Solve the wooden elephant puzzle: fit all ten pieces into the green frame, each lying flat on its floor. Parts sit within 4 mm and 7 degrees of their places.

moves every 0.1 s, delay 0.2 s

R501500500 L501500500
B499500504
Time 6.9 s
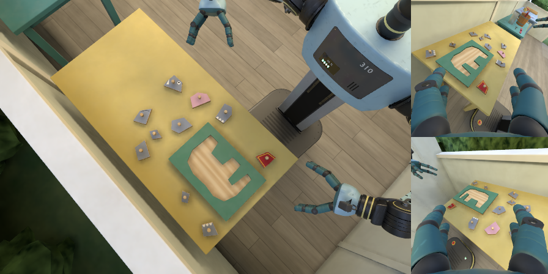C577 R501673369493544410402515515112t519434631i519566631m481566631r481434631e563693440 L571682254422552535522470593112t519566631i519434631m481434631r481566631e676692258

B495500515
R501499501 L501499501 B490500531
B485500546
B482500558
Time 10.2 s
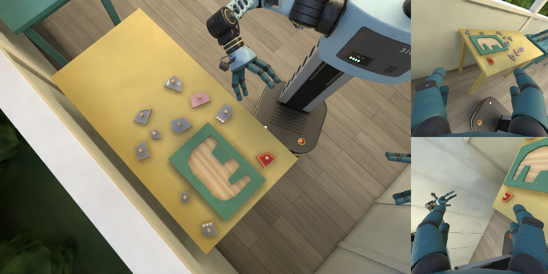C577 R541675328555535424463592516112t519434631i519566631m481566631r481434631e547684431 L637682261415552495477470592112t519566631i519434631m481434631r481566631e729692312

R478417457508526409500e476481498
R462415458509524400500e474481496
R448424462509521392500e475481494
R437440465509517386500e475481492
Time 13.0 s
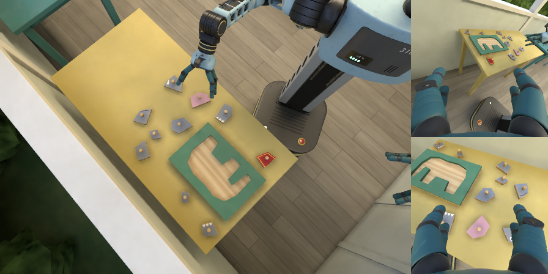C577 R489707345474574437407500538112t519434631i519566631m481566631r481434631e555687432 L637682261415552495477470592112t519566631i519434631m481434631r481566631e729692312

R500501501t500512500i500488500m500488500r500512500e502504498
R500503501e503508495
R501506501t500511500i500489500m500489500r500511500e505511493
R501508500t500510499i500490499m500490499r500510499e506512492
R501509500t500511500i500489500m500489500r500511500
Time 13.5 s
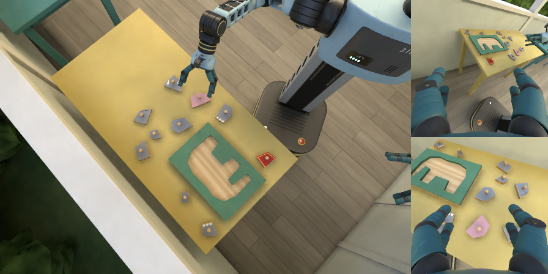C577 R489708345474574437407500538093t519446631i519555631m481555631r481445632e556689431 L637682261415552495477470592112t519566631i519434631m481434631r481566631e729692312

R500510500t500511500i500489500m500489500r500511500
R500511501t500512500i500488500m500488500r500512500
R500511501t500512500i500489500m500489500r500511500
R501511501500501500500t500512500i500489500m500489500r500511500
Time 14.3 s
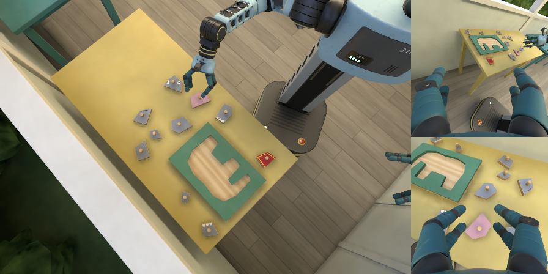C577 R489715345474574438408500538044t519471631i519531631m481531631r481469631e559692429 L637682261415552495477470592112t519566631i519434631m481434631r481566631e729692312

R501511501t500508498i500488497m500488497r500512497
R501511501t500503499i500496499m500496499r500504499
R501511500t500499501i500501501m500501501r500499501
R500511500i500504501m500504501r500496501
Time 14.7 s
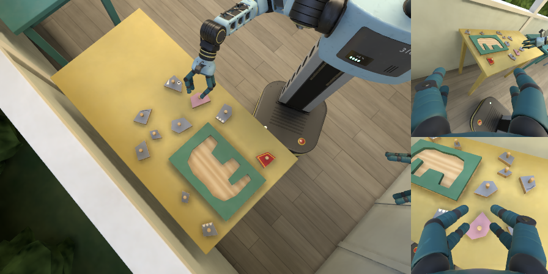C577 R489719345474574438408500539031t519476630i519524630m481524630r481477630e560692429 L637682261415552495477470592112t519566631i519434631m481434631r481566631e729692312

R500511500
R500511501t500499500
R500510501
R501509501
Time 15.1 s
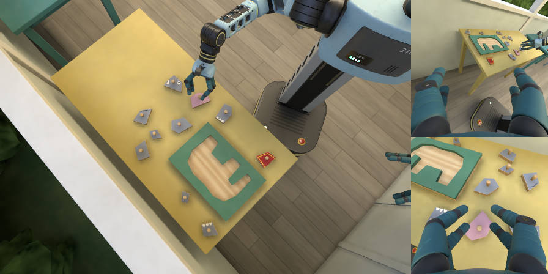C577 R489722345474574438408500539038t519473631i519527631m481527631r481473631e561693429 L637682261415552495477470592112t519566631i519434631m481434631r481566631e729692312

R501508501
R501507501
R500505501
R500503500
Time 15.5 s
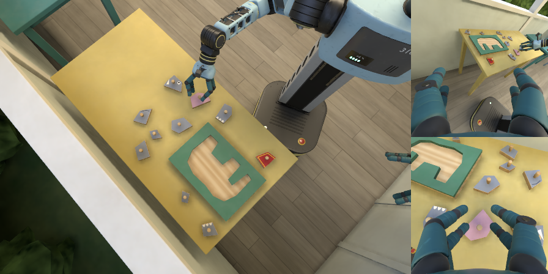C577 R489725346474574438408500539038t519473631i519527631m481527631r481473631e562694428 L637682261415552495477470592112t519566631i519434631m481434631r481566631e729692312

hold
hold
hold
R500506500t500505500i500495500m500496500r500505500
R500513500
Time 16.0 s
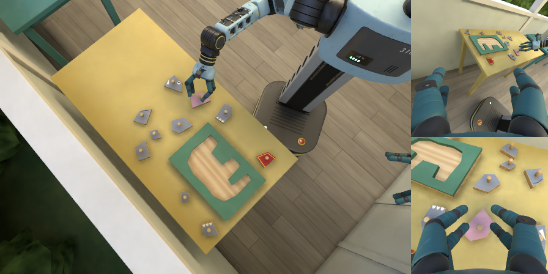C577 R489726345474574438408500539038t519473631i519527631m481527631r481473631e562694428 L637682261415552495477470592112t519566631i519434631m481434631r481566631e729692312

R501519500t500505500m500495500
R501520500500499500500t500504500i500496500m500496500r500504500
R501517501t500501500i500499500m500499500r500501500
R500512501t500505498i500492498m500493498r500508498
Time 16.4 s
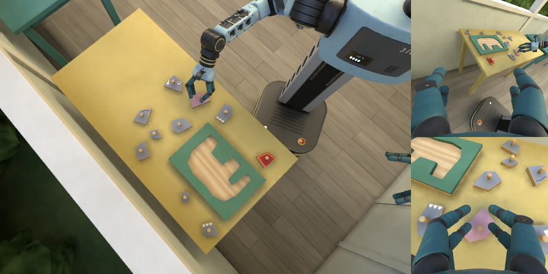C577 R489731345474574438408500538027t519479631i519522631m481523631r481478631e563695428 L637682261415552495477470592112t519566631i519434631m481434631r481566631e729692312

R500508501t500505500i500496500m500496500r500504500
Rt500510500i500490500m500489500r500510500
R501502500t500505499i500492498m500492498r500508498
Rt500503501i500498501m500498501r500502501
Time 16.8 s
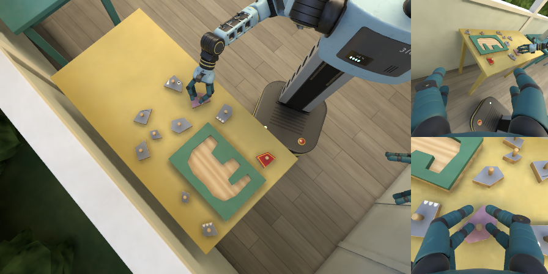C577 R489734345474574437407500538015t519485631i519516630m481517630r481484630e563695427 L637682261415552495477470592112t519566631i519434631m481434631r481566631e729692312

Rt500501500i500499500m500501500r500499500
Rt500506498i500491497m500490496r500510496
Rt500513493i500480490m500479490r500521490
R500499500t500516492i500476487m500473486r500526486
R500492500t500511494i500482490m500475487
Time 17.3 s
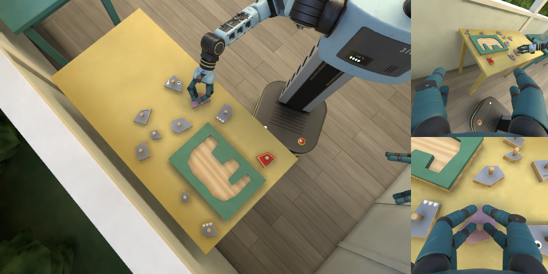C577 R489734345474574437407500538000t519493628i519506628m481513630r481488630e564695427 L637682261415552495477470592112t519566631i519434631m481434631r481566631e729692312

R501482497i500484491r500524487
R502471490500499500500t500510495
R504463480500497500500m500476487
R506460466499495500500i500485491
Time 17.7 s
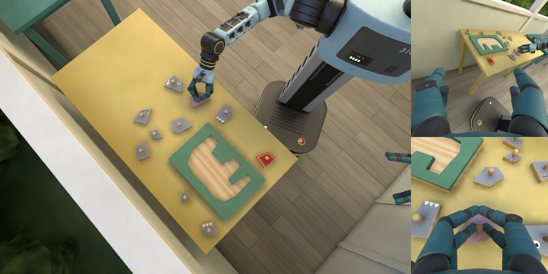C577 R490731345474574437407500538000t519494628i519505627m481512630r481488630e562695427 L637682261415552495477470592112t519566631i519434631m481434631r481566631e729692312

R508464457499494500500m500477488r500523488e463499488
R507475464500495500500
R505486479500497500500
hold
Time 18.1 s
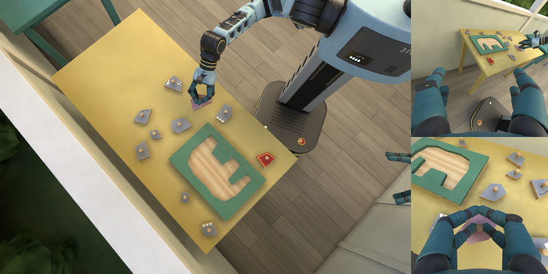C577 R491719333478574436405500533000t519494628i519505627m481512630r481488630e552695424 L637682261415552495476470592112t519566631i519434631m481434631r481566631e729692312

hold
hold
hold
hold
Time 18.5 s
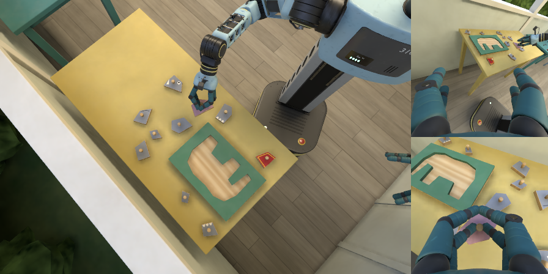C577 R492717331479574436405500532000t519494628i519505627m481512630r481488630e551695424 L637682261415552495477470592112t519566631i519434631m481434631r481566631e729692312

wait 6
R503496486500498500500
R506492471500496500500
R509490453500494500500
R512490441500493500500
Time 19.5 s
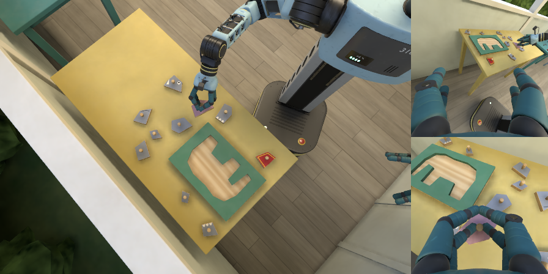C577 R493717327480574435405500530000t519494628i519505627m481512630r481488630e548695422 L637682261415552495477470593112t519566631i519434631m481434631r481566631e729692312

R513492433500492500500
R515493430499491500500
R515495430499490500500
R515496430499490500500
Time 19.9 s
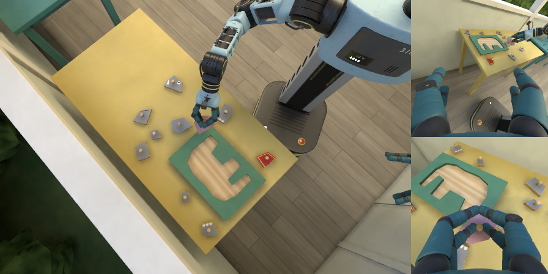C577 R496714307485574434402500522000t519494628i519505627m481512630r481488630e534695411 L637682261415552495476470592112t519566631i519434631m481434631r481566631e729692312

R515498430499490500500
R515500429499491500500
R515503429499491500500
R515507431499491500500
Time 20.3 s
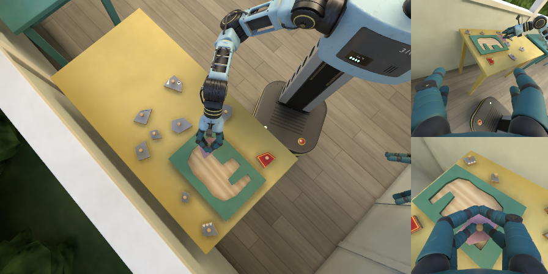C577 R501714282493574433401501511000t519494628i519505627m481512630r481488630e523694393 L637682261415552495476470592112t519566631i519434631m481434631r481566631e729692313

R514514436499491500500
R513520445499492501500
R510524460
R507525475499497501500
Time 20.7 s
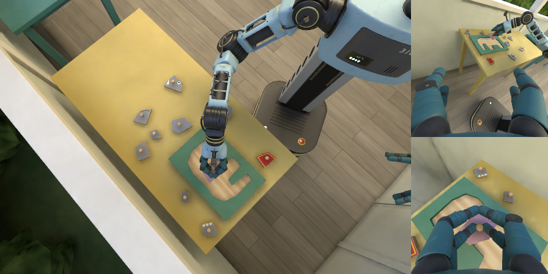C577 R505718264499574433400501503000t519494628i519505627m481512630r481488630e523695373 L637682261415552495476470592112t519566631i519434631m481434631r481566631e729692313

R504520488
R503514496499499500500
hold
R501503500
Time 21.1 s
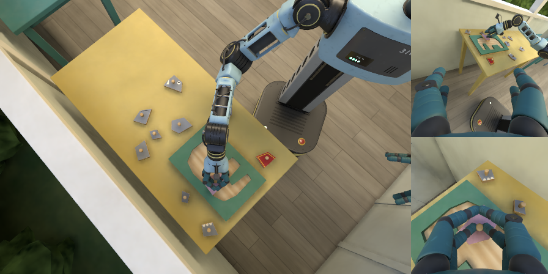C577 R506725257500574432400500500000t519494628i519505627m481512630r481488630e525697368 L637682261415552495477470592112t519566631i519434631m481434631r481566631e729692313

hold
hold
hold
hold
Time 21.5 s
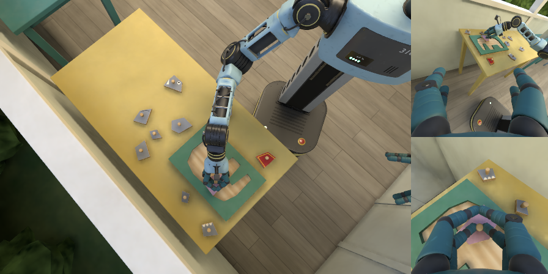C577 R506726257500573432400500500000t519494628i519505627m481512630r481488630e526697368 L637682261415552495477470592112t519566631i519434631m481434631r481566631e729692313

hold
R501499502
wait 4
R500499501
hold
hold
hold
R501500502
R501502503
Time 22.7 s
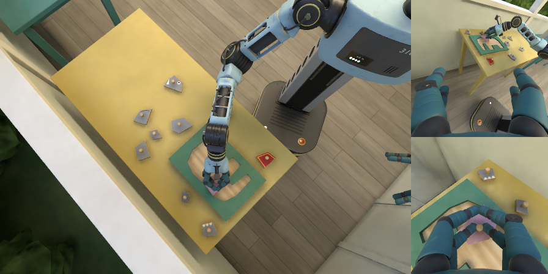C577 R506726257500573432400500500000t519494628i519505627m481512630r481488630e526697368 L637682261415552495477470592112t519566631i519434631m481434631r481566631e729692313

R501503503
R501504502
R501505501
R501506501
R500507500
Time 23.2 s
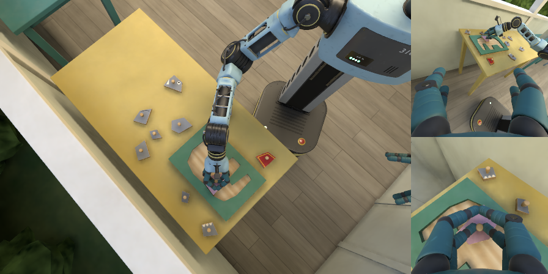C577 R507727258500573432400500500000t519494628i519505627m481512630r481488630e526697369 L637682261415552495477470592112t519566631i519434631m481434631r481566631e729692313

R500506499
R500505499
R500503500
R500502501
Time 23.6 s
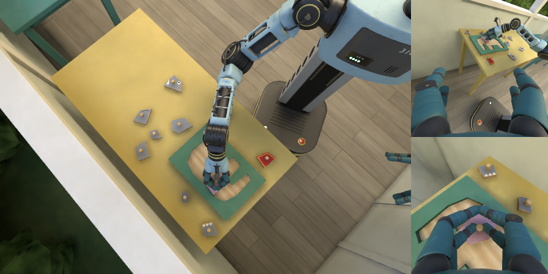C577 R507730257501573432400500500000t519494628i519505627m481512630r481488630e526698368 L637682261415552495477470592112t519566631i519434631m481434631r481566631e729692313

hold
hold
hold
hold
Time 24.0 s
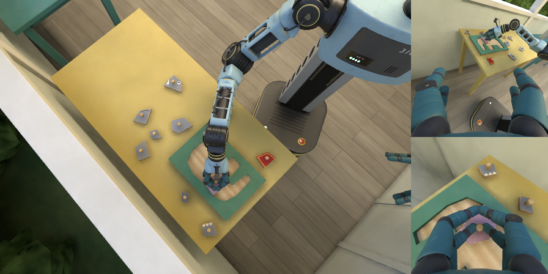C577 R507730257500573432400500500000t519494628i519505627m481512630r481488630e527698368 L637682261415552495477470592112t519566631i519434631m481434631r481566631e729692313

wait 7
Rt500508496i500487492m500479489r500521489
Rt500501499i500496498m500488495r500512495
Rt500492503i500508503m500501500r500499500
Rt500488503i500514504m500506501r500493501
Rm500507501r500493501
Rm500506501r500493501
Rm500503501r500497501
Rr500499500
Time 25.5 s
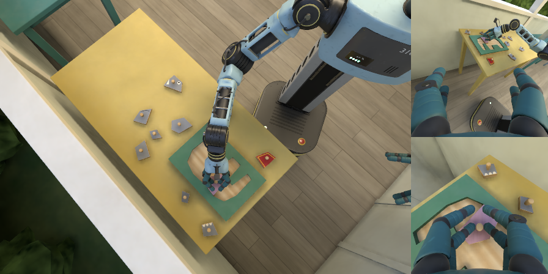C577 R507730257500574432400500500019t519482631i519517631m481518631r481482631e527698368 L637682261415552495477470592112t519566631i519434631m481434631r481566631e729692313

R500497501m500499500r500501500
R500492501m500499500
R500485501t500491500i500509500m500508500r500492500
R500478501
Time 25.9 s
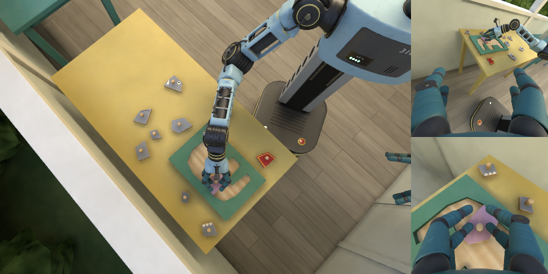C577 R507730257500574432400500500021t519482631i519518631m481519631r481481631e526698368 L637682261415552495477470592112t519566631i519434631m481434631r481566631e729692313

R504474502500499500500
R511474505500498500500
R522477511500496500500
R536481518500493500500
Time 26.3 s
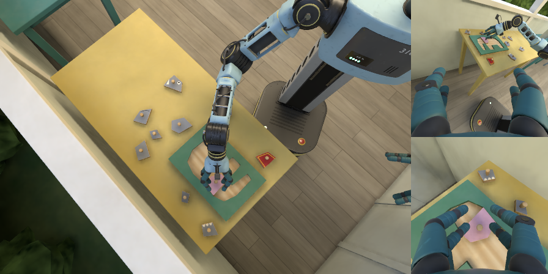C577 R507723258501574432400500499038t519473631i519527631m481527631r481473631e525697368 L637682261415552495477470592112t519566631i519434631m481434631r481566631e729692313

R548485524500491500500
R557489528500489499500
R563493530500488499500e502504527
R565496531500487499500
